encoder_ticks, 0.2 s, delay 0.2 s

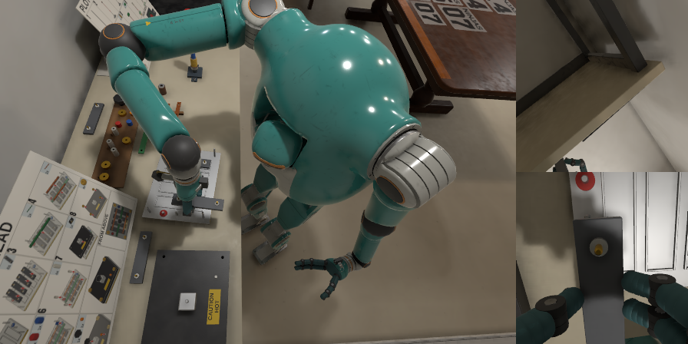R joints 88 38 -79 115 -100 84 43, 348 -24 872, 0 -1 -100, -60 -80 0, 27, tips 0 -22 145, 12 22 146, -12 22 146. L joints -11 5 36 24 -42 104 -108, 102 323 610, 97 -19 14, 7 81 58, 126, tips 0 75 145, 12 -74 147, -12 -74 147. Torso joints 470. Base. Camera 414 268 1544, -35 -36 -86, -84 53 12
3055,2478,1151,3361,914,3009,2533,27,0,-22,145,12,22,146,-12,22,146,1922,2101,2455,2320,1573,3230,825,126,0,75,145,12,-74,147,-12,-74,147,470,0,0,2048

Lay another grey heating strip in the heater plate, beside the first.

3011,2634,1159,3475,907,2993,2489,12,0,-8,140,12,12,143,-12,12,143,1922,2101,2455,2320,1572,3230,824,126,0,75,145,12,-74,147,-12,-74,147,470,0,0,2048
